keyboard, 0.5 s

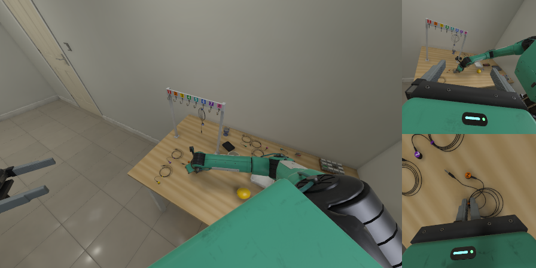R -53 766 474, -22 92 33, 83 0 55, 8. L -403 316 176, 79 15 59, 61 -18 -77, 110. Base. Head -29 44. Camera 781, 0 69 72, 100 0 0

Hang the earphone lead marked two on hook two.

R> r1 s1 x8 L> a1
